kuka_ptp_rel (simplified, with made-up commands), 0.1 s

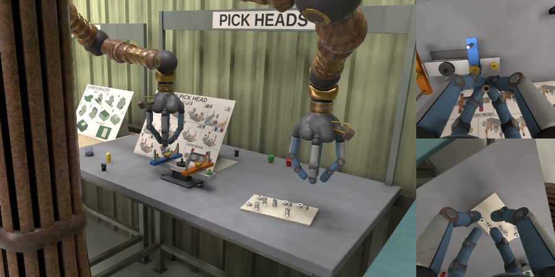R joints 94 84 -117 116 72 -68 -82, 446 -554 139, 0 0 -100, -32 95 0, 32, tips 0 -26 179, 27 0 179, 0 26 179, -26 0 179. L joints 33 68 -112 124 60 -86 47, 437 21 131, 0 1 -100, -65 76 1, 12, tips 0 17 178, 16 0 179, 0 -15 179, -16 0 179. Torso joints 532. Base. Camera -524 -940 507, 76 60 -26, 63 -78 3

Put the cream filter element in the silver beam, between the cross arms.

R: GRIP(32.0)
L: PTP_REL {A1 -3.17, A2 -0.78, A3 1.22, A4 -1.31, A5 0.10, A6 -0.72, A7 1.22}
L: GRIP(0.0)
L: SET_middle({middle_x 0.4, middle_y -0.9, middle_z 0.5})
